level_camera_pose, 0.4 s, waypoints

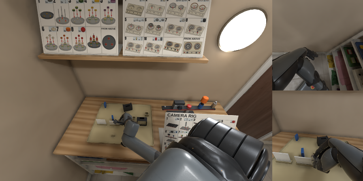R -112 679 414, -52 84 14, 26 0 97, 14, tips 16 31 123, 25 61 125, 6 62 124, -14 43 57. L -358 930 -129, 41 60 69, 81 -59 3, 96, tips 17 13 122, 29 -106 123, 6 -107 125, -18 -107 121. Base. Head -40 42. Camera 1656, 0 67 74, 100 0 0
R472670353448584514526500597014t500500500i500500500m500500500r500500500 L411733218541560569581441503096t500500500i500500500m500500500r500500500 B500500500 E500500

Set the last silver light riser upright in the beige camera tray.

R476675348425564516522501598001t502510497i499493498m500497499 L410733218542560568581441503096
